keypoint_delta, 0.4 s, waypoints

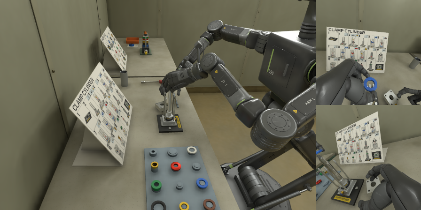R 86 531 977, 7 53 -84, -100 0 -8, 60, tips 15 9 124, 24 84 125, 6 84 125, -10 40 66, -22 39 59. L 65 398 817, -19 74 64, 96 0 28, 23, tips 15 -20 124, 15 -71 126, 7 -44 71, -10 -41 63, -21 -40 57. Base. Camera 614, 1 53 85, 100 -2 0

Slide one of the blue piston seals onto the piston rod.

R500500500t500499500i500499500m500499500r500501499l500500500 L501553499487500497516500506t500494499i501504499m500500499r500500499l501501500 B500500500
